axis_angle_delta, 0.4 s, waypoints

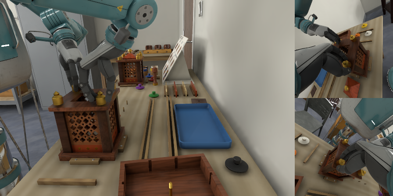R 430 -51 1000, -1 1 -100, -98 22 1, 27, tips 16 26 125, 24 68 125, 6 68 125. L 316 61 999, -1 0 -100, -73 69 1, 27, tips 15 -26 124, 23 -68 125, 6 -68 125. Base. Camera 590 -494 1153, -9 94 -34, 100 8 -5

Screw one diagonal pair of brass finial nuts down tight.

right position: 0.1 -0.1 0.0; rotation: -0.01 -0.01 1.00 22.9; gripper: 2.7; thumb: 0.0 0.0 0.0; index: 0.0 0.0 0.0; middle: 0.0 0.0 0.0
left position: 0.1 -0.1 0.1; rotation: 0.02 -0.02 1.00 23.7; thumb: 0.0 0.0 0.0; index: 0.0 0.1 0.0
base: 0.0 0.0 0.0
